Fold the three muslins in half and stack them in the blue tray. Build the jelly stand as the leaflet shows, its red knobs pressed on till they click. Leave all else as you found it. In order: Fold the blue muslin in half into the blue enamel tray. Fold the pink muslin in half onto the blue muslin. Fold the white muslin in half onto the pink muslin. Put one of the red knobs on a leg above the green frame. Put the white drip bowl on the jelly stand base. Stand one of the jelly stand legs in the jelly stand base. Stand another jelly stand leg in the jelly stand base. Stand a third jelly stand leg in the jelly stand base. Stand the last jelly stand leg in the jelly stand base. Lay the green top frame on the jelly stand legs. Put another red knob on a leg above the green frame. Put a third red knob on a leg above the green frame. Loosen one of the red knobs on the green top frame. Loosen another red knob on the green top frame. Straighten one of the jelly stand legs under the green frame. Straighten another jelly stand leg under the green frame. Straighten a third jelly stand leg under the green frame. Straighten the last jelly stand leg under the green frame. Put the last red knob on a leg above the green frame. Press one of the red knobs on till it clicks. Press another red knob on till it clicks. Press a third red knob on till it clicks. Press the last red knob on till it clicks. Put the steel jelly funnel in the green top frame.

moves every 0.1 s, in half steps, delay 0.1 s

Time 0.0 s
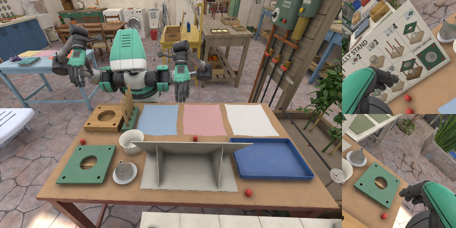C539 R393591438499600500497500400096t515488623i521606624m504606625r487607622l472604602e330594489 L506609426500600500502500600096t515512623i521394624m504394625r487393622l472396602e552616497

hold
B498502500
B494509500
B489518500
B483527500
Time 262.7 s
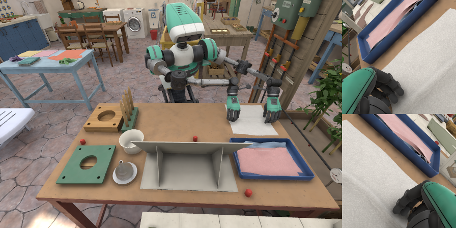C539 R594669448499600499501499400038t515515625i521565626m504571626r487564622l472568609e509614470 L643670442501600498518501598037t515482625i521426626m504433625r488433622l472430609e636632548

Rt500508500i500493500m500496499r500494500l500495500 Lt500493499i500508499m500505500r500505500l500506500
Rt500508499i500493499m500500499r500494500l500495500 Lt500493500i500505500m500505500r500505500l500506500
Rt500509500i500493500r500494499l500494500 Lt500493500i500504500m500505500r500505500l501506500
Ri500494500r500494499l500494500 Lt500498500i500504500m500505500r500505500l501506500
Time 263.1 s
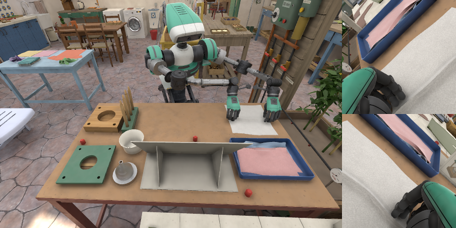C539 R594669449499600499501499400027t514520625i521556625m504567625r487557622l472561609e509614471 L643670443501600499518501598027t515479625i521435625m504439625r488440622l472437609e636632548

Rt501504499i500494499r500494500l501494500 Li500505500m500505500r500505500l500506500
Ri500493498r500495500l501494500 Li500505500m500505500r500505500l500506500
Rt501512498i500497499m500499500r500502500l501500500 Li500505500m500505500r500505500l500506500
Rt501520496i500495498m500497499 Li500505500m500506500r500505500l500506500
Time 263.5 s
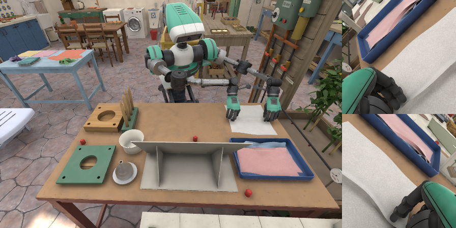C539 R594669449499600499501499400023t515521625i521550625m504568625r487550622l473555609e509614471 L643670442501600499518501598023t515480625i521440625m504444626r488445622l472444610e636632548

Rt502526494i499493497m500495499l500502500 Li500505500m500506499r500505500l500505500
Rt502520494i499492497m500495499 Li500505500m500506499r500505500
Rm500496499r500499500l499499500 Li500506500m500500499
Rt502516495i499489496m500497499r500498500l500498500 Li500506499
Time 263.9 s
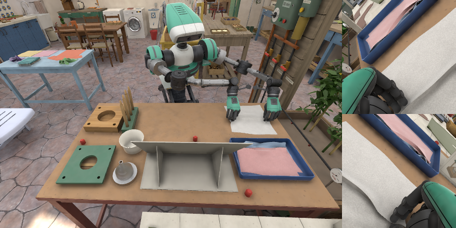C539 R594669448499600499501499400005t515536623i521549625m504563624r487554622l473556609e509614470 L643670442501600499518501598015t515478625i521446626m504451625r488452622l472450610e636632548

Rm500497500r500497500l500497500 Li500507498
Rt502516495i499488495 Lt501486498i499505498m500503500
Rt503517494i499488495m500498500r500498500l500498500 Lt502479495i499506497m500506498
Rt503518494m500498500r500498500l500498500 Lt502474493i499508497m500507498
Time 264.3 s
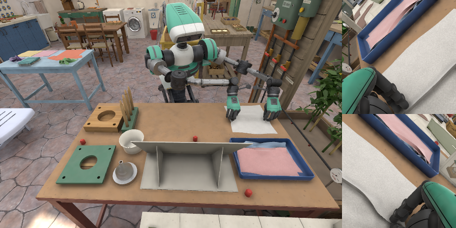C539 R594669448499600499501499400003t514537623i521548625m504560624r487551622l472553609e509614470 L643670442501600499518501598006t515472624i521453624m504450625r488453622l472451610e636632548

Rm500498500r500498500l500498500 Li499508497m500505498
Rl500498500 Lt502482494m501505498
Rt503518494m500498500r500498500l500498500 Lt502481494i499510496m501506498
hold
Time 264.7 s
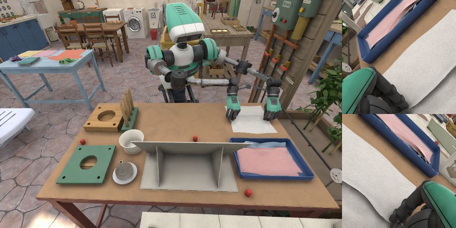C539 R594669448499600499501499400000t514538623i521549625m504557624r487548622l472550610e509614470 L643670442501600499518501598000t516467624i522453625m504453625r488453622l472451610e636632548

Rm500498499 Lt502480493i498510495
Rl500499500 Lt501479493i497510495
Rt503518493 Li498511495
hold
hold
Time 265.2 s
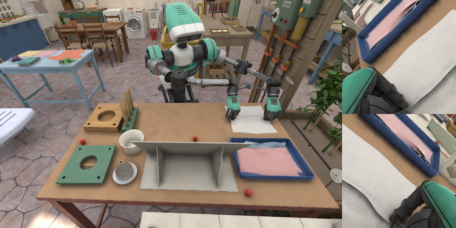C539 R594669448499600499501499400000t513539623i521549625m504557624r487547622l472549610e509614470 L643670442501600499518501598000t516466624i521452625m504453625r488453622l472451610e636632548

hold
R497496499t504515494 L500494500t501481493i497511495
R497486499500498500500t504514495i498489495 L500484500t501482494
R500470500 L500468500i498510495
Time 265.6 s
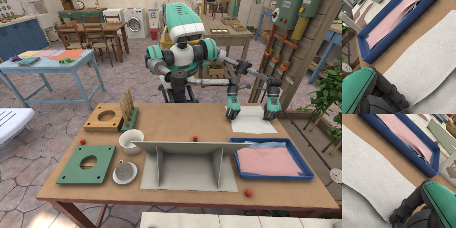C539 R594668448499600499501499400000t511544621i521545624m504556623r487547622l472549610e508614470 L643669442501600499518501598000t516466624i521452625m504453625r488453622l472451610e636632548

R501456502t505509497 L500456500498500501500i499510496
R501444502500498500500i500495498 L500444500t501483495
R500438500497496499500 L501440502t500484495
R499436496i500495498 L499436503498498501500
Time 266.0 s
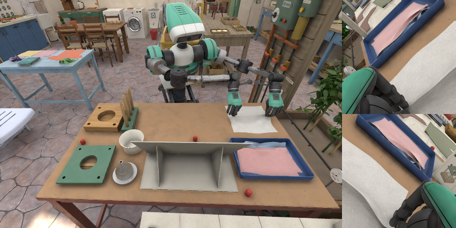C539 R594658448500600498503498400000t510546621i520543623m504557623r487547622l472549610e508609469 L643659442501600498518502598000t516465624i521452625m504453625r488453622l472451610e637629548

R497436497498496501500t506506498i500498499r500503500l500503500 L497436503
R497438497498496501500i500499499l500504500 L497436503498498501500m501505498
R497438497498496501500 L499438503i499510496
R495440493498494501500t505499501i500503501m500502501e490458497 L496438501498496501500
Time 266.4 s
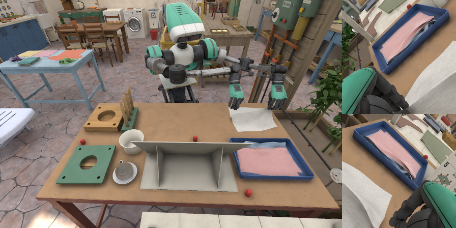C539 R594647448499600497505497400000t510546621i520543623m504557623r487550622l472552609e507604469 L643647443500600497516503599000t516465624i521452625m504453626r488453622l472451610e637627547

R491440488497492499500t505494502i501505502e484456493 L491440499498494501500
R485440482497490499500t504495502m500502501 L483440500496494501500e505478496
R476442477497488499500e466460485 L476442499496492500500
R471446475497488499500i501504501e457456484 L474446499496492500500
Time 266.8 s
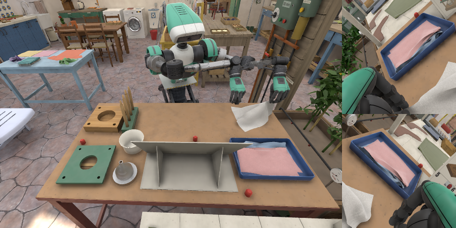C539 R591634444500600495512495401000t510543622i521545624m504559624r487550622l472553610e502594466 L640634443500600494512506599000t517465624i521452625m505453626r488453622l472451610e638622545

R468454472496488500500t504497501 L470452499496492501500
R467462470496486500500 L465460498496490501500
R465468471496484500500t504497501i501505502 L462466495496486500500
R461470470495484498500 L457472495496486500500
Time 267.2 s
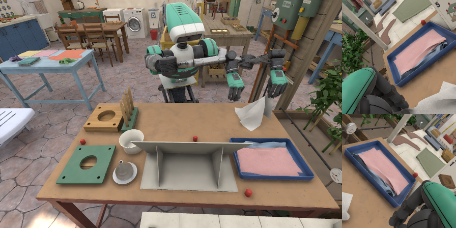C539 R585626439501600492521492402000t510542622i521544623m504559625r487550622l472553610e495589464 L634626443500600492506508600000t517465624i521452625m505453626r488453622l472451610e638620544

R457472467495484498500t503497501i502505502 L454474496496486500500
R452476465497484499500t502495502i501505502m500499501 L449476496496486500500
R450480466497484499500t501498502m500496501 L445480496496486500500
R453486467496486500500t501500501 L446486493496486500500
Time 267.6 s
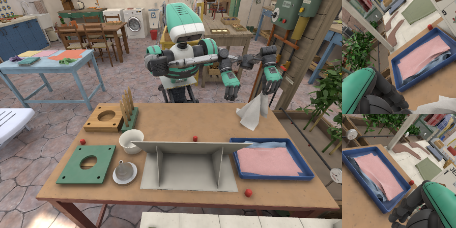C539 R575620431503599489533489406001t513538624i522550626m504558626r487550622l472553610e480588459 L623621441502599488494512599000t517466624i521452625m505453626r488453622l472451610e638620542

R456490470496488500500t501503500m500494500 L450490493496488501500
R465494475497492499500t501504500i500501500m500495500 L460494496498492501500
R476496481499494498500t502502499i499499499m500499499 L471496498498494501500
R488500492t502509497i499496498m500498498 L485498499
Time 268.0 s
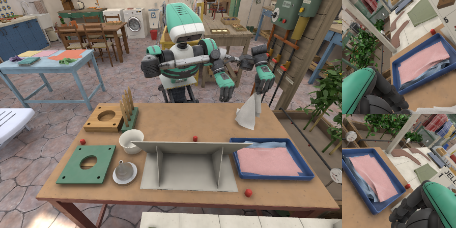C539 R568619426505599487539486409000t513540624i522549625m504552625r487550622l472553610e471588457 L615619440502599487487514598000t517466624i521452625m505453626r488453622l472451610e637620538

R495500498
Rt502504499i500501500m501500500
Rt502503499
hold
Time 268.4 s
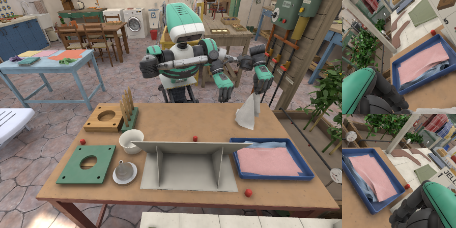C539 R567619426505599487539486409000t513541624i521548625m504552624r487550622l472553610e470588457 L614619440502599486487514598000t517466624i521452625m505453626r488453622l472451610e636620538

hold
Rt502503499m499500500
hold
hold
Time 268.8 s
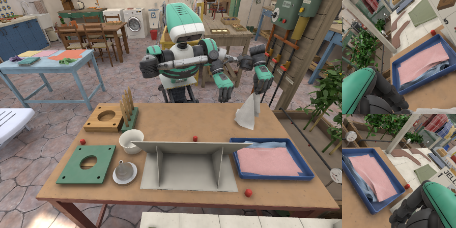C539 R567619426505599487539487409000t513540624i521548625m504552624r487550622l472553610e470588457 L614619440502599486487514598000t517466624i521452625m505453626r488453622l472451610e636620538

hold
Ri501502500
Rt501503499
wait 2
R506504504500502500500t501500499i501505501m500502500r500503500l500502500 L506502500500502500500
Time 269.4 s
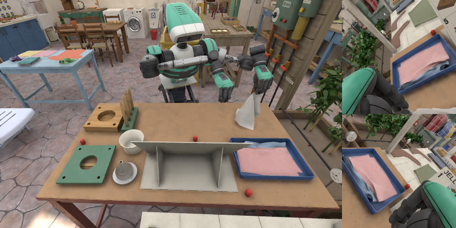C539 R567619426505599487539487409000t513540623i522548625m504552624r487550622l472553610e470588457 L614619440502599486487514598000t517466624i521452625m505453626r488453622l472451610e636620538

R510510509500504500500t501490501i501514503m500512502r500510501l499508501 L513506501502504499500
R517518515503508501500t501479501i502525502m500520501r500521501l499522501 L526512501502506499500
R522524517503512503500t501477501i501528501m500521501r500523500l500522500 L533518502504510500500
R528530522505514502500t501485500i499519498m500514499l501516499 L539524502504512500500
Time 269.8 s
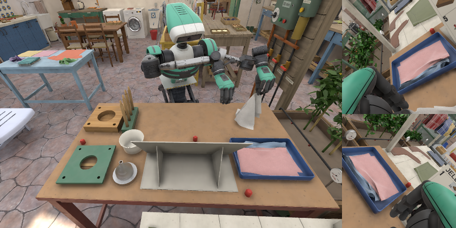C539 R570622428504599489535488407033t514522625i523569627m504571626r487570623l471572611e474589458 L619621440502599488491512599000t517466624i521452625m505453626r488453622l472451610e637621540

R531534525504516500500r501508499l501508498 L543526501504514500500
R533536524504516500500 L546528502504512500500
R532536522505516502500t501500500i499500499r500501500 L543530501504512500500
R531536520505516502500 L541534501506512500500
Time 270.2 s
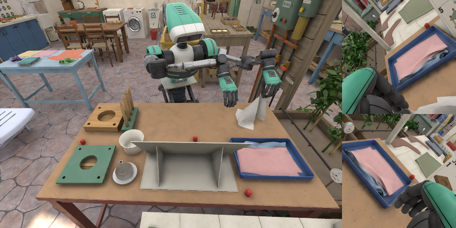C539 R576629432502600491526491404047t514516624i522578626m504577625r488578622l472580609e481590459 L627626441501600491499509600000t517466624i521452625m505453626r488453622l472451610e638621542

R533536519504514500500 L539534502504512500500
R533536519503514501500 L537534503504510499500
R533536519503512501500 L537536501504508499500
R533536519503512501500 L535538502504508499500
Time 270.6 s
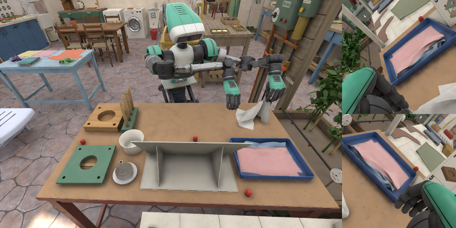C539 R583637437500600494515494401046t515516624i521577625m504577625r487578622l472580609e494594462 L635635441500600494508506600000t517466624i521452625m505453626r488453622l472451610e638623544

R532536516504512500500 L535540502502510499500
R534536515504512500500 L533542502502510499500
R533536513502510499500 L532542500503508501500
R530532512502510499500 L528542500504506500500
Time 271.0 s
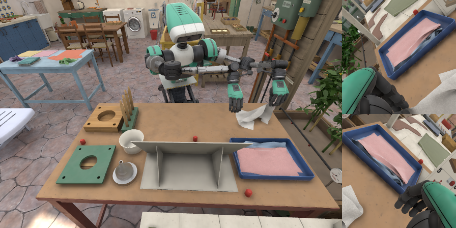C539 R590645440499600497507497400046t515516624i521577625m504577625r487578622l472580609e503597466 L642643441500600496514504599000t517465624i521452625m505453626r488453622l472451610e637625544

R525528510502510499500 L524536501504506499500
R518522508 L515528501
R513514506500504500500 L511518500500504500500e501498504
R507506502 L504510500
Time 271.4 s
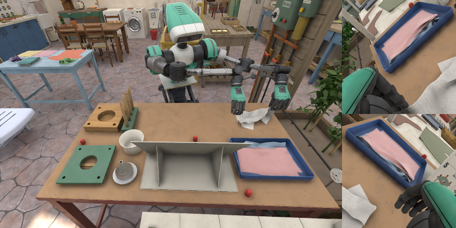C539 R595649441499600498502498400046t515516624i521577625m504577625r487578622l472580609e508600470 L646650441500600498518502598000t517465624i521452625m505453626r488453622l472451610e637626544

R503502501
hold
hold
hold
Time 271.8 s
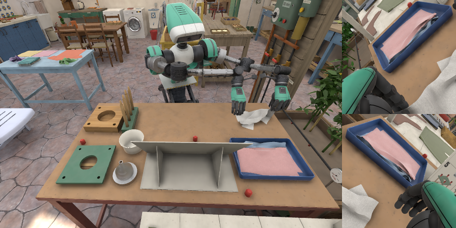C539 R595650441499600498501498400046t515516624i521577625m504577625r487578622l472580609e509600470 L646650441500600498518502598000t517465624i521452625m505453626r488453622l472451610e637626544

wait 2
R500502500t500501500i500499500m500499500r500496500l500496500
R502504499502496499500t500505500i500498500
R504510500502494499500t500502500m500498500r500498500
R506512500500492500500t500503500m501500500r500499500
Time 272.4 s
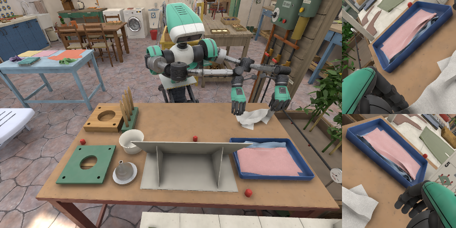C539 R595650441499600499503499400042t515519624i521576625m504576625r487574622l472576609e509601470 L646650441500600498518502598000t517465624i521452625m505453626r488453622l472451610e637626544

R509518501500490500500t500508499i500496500m500498500
R513518499500488500500t500501500i500500501m500500501
R515520499499486498500t500505499i500497500m500498500
R515518499499486498500t500497500i500499500
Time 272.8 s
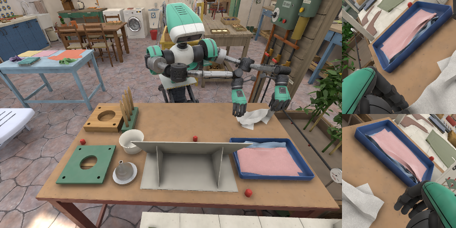C539 R597654441499600499510499400037t515523624i521574626m504575625r487574622l472576609e509603470 L646650441500600498518502598000t517465624i521452625m505453626r488453622l472451610e637626544

R516520498499488498500i500499500e505520502
R521520498500488500500m500499500e512526508
R527520498500488500500e518528514
R531520497500490500500e523522521
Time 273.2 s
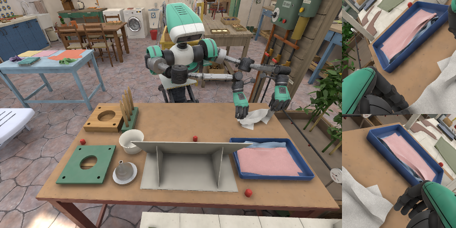C539 R601658441500600499519499402037t515521624i521573626m504573625r487574622l472576609e511607472 L646650441500600498518502598000t517465624i521452625m505453626r488453622l472451610e637626544

R531520497500490500500
R527520498499488498500
R519522499497490499500
R508526499497494499500
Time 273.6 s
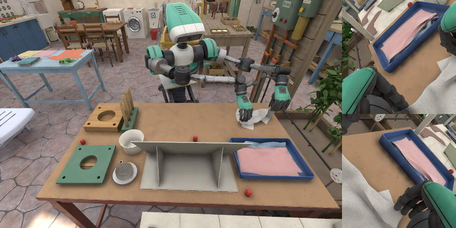C539 R607662440500600499525499403037t515521624i521573626m504573625r487574622l472576609e515609475 L646650441500600498518502598000t517465624i521452625m505453626r488453622l472451610e637626544

R502526499500496500500
R500526500
R501520502
R501516502
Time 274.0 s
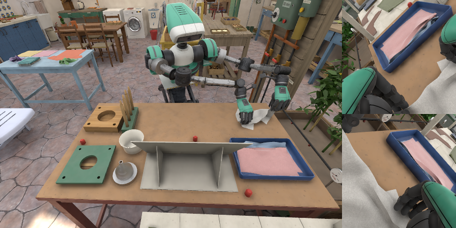C539 R608668440500600499529499404037t515521624i521573626m504573625r487574622l472576609e516612476 L646650441500600498518502598000t517465624i521452625m505453626r488453622l472451610e637626544

hold
hold
hold
R500500500
R500496500m500501501
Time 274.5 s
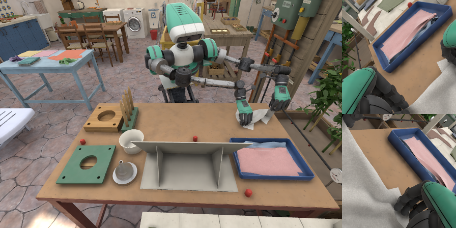C539 R608669440500600499529499404037t515521624i521573626m504573625r487573622l472576609e516613476 L646650441500600498518502598000t517465624i521452625m505453626r488453622l472451610e637626544

Rr501501500
hold
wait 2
Rt500504501i500494500m500494500r500495500l501494500
hold
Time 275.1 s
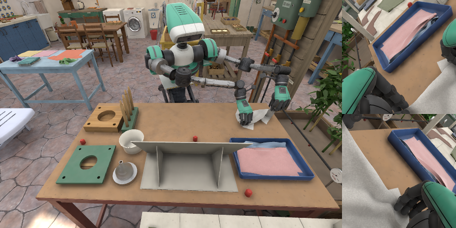C539 R608669440500600499529499404036t515521624i521572626m504572626r488573622l472575609e516613476 L646650441500600498518502598000t517465624i521452625m505453626r488453622l472451610e637626544

Rt500504500i500494499m500494499r499495500l500494500
Rt500505500i500494500m500494500r499495500l500495500
Rt500505500i500495500m500494500r500495500l500495500
Rt500504500i500495500m500495500r500495500l500495500
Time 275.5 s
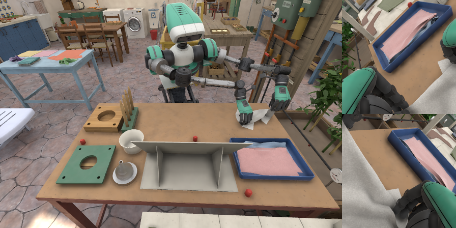C539 R608669440500600499529499404022t515527625i521563626m504564626r487566622l473567609e516613476 L646650441500600498518502598000t517465624i521452625m505453626r488453622l472451610e637626544

Rt500505500i500494500m500494500r500495500l500496500
Rt500505500i500495500m500494500r500495500l500496500
Rt500505500i500494500m500494500r500495500l500496500
Rt500505500i500494500m500494500r500495500l500496500
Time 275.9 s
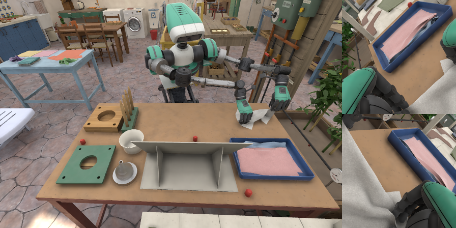C539 R608669440500600499529499404011t515532625i521558626m504558626r487561622l472562609e516613476 L646650441500600498518502598000t517465624i521452625m505453626r488453622l472451610e637626544

Rt500505500i500494500m500494500r500495500l500496500
Rt500505499i500494499m500494499r500495500l500496500
Rt499506499i500493498m500494499r500495500l500496500
Rm500494499r500494500l500496500
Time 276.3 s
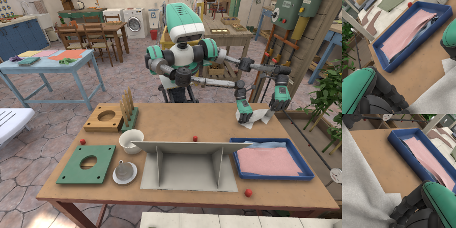C539 R608669440500600499529499404000t515537625i521551626m504552626r487554622l472556609e516613476 L646650441500600498518502598000t517465624i521452625m505453626r488453622l472451610e637626544

Rt500503500i500496499m500497499r500494500l500495500
Rt500508498i499495499m500497498r500495500l500494500
Rt501515495i498492497m501495497
Rt501520493i498489496m501493497
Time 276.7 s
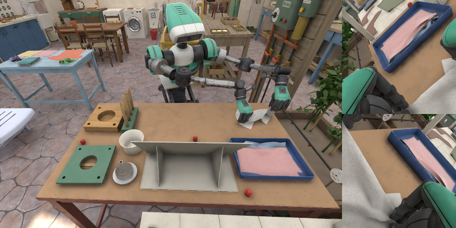C539 R608669440500600499529499404000t515536625i521550625m504551626r487547622l472550609e516613476 L646650441500600498518502598000t517465624i521452625m505453626r488453622l472451610e637626544

hold
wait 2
R498494501
R496484501 L500498500
R492472501 L500496500
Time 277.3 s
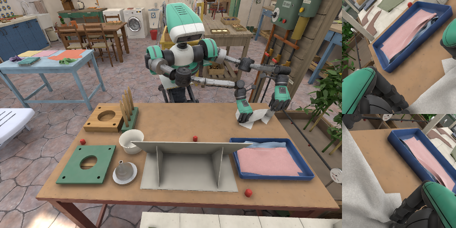C539 R608668440500600499529499404000t515536625i520550625m504551627r487547622l472549609e516612476 L646650441500600498518502598000t517465624i521452625m505453626r488453622l472451610e637626544

R489464500 L500494500
R485456501500502500500 L498490501
R482452503500504500500 L498488501
R478450504500506500500 L498486501
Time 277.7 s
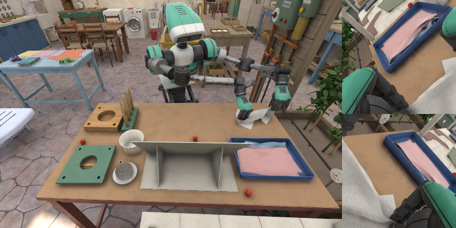C539 R606660440500600499528499404000t515536625i520550625m504551627r487547622l472549609e512608473 L646649441500600498518502598000t517465624i521452625m505453626r488453622l472451610e637625544

R477450502500506500500 L498484501
R477450502500508500500 L498480501
R480452503500508500500 L498476501
R482450505500506500500 L496472501
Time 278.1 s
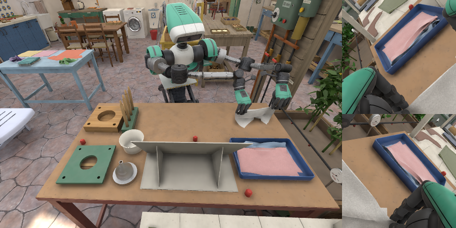C539 R601651441500600498523498403000t515536625i520550625m504551627r487547622l472549609e508602470 L646645441500600498518502598000t517465624i521452625m505453626r488453622l472451610e637624543

R484448504498506501500 L494468500
R485448501498506501500 L494464500497500499500
R488448502498506501500 L494458500
R488446502498506501500 L493456503498500501500
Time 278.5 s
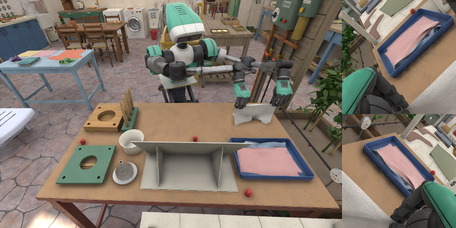C539 R599642441501600497520497402000t515537625i521550625m504551627r487547622l472549609e507599469 L645640441500600497518503598000t517465624i521452625m505453626r488453622l472451610e637623542

R488446502498506501500 L492454501498500501500
R489446500497504499500e493464503 L492454501496500501500
R489448500497502499500 L494452500496500500500
R490452502496502500500 L494452502
